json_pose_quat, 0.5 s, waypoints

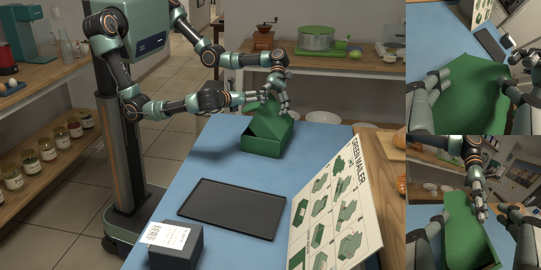R 607 -44 202, 44 87 -24, 84 -31 44, 86, tips 0 -52 145, 12 51 147, -12 51 146. L 672 -5 161, 14 -80 -59, -67 -52 54, 85, tips 0 52 145, 12 -50 147, -12 -50 147. Base. Camera 979 -1250 734, -39 78 -48, 90 43 -3
{"right": {"position": [0.607, -0.044, 0.202], "rotation": [0.190, -0.556, -0.557, -0.587], "gripper": 0.086, "thumb": [0.000, -0.052, 0.145], "index": [0.012, 0.051, 0.147], "middle": [-0.012, 0.051, 0.146]}, "left": {"position": [0.672, -0.005, 0.161], "rotation": [0.395, 0.843, -0.291, 0.221], "gripper": 0.085, "thumb": [0.000, 0.052, 0.145], "index": [0.012, -0.050, 0.147], "middle": [-0.012, -0.050, 0.147]}, "base": [0.000, 0.000, 0.000]}

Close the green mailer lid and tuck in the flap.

{"right": {"position": [0.619, -0.045, 0.192]}, "left": {"position": [0.666, -0.006, 0.162], "rotation": [0.396, 0.843, -0.290, 0.221], "gripper": 0.086, "index": [0.012, -0.051, 0.147], "middle": [-0.012, -0.052, 0.146]}}
